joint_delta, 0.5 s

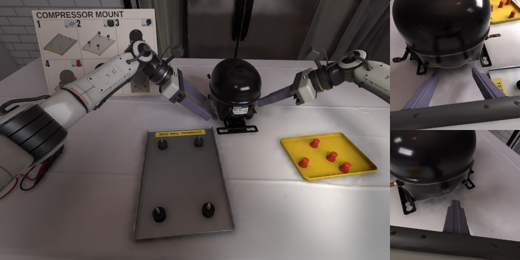R joints 82 32 -84 40 -52 63 -69, 703 -194 790, 32 67 -67, 90 -43 0, 0. L joints 76 12 -61 41 -81 71 -61, 663 2 790, 13 -69 -71, -98 -17 -1, 86. Torso joints 194. Base. Head 3 44. Camera 152 5 1168, 72 4 -69, 6 -100 0

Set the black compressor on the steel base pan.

R500497460546519448523500 L501456494453495480491500 B500500500
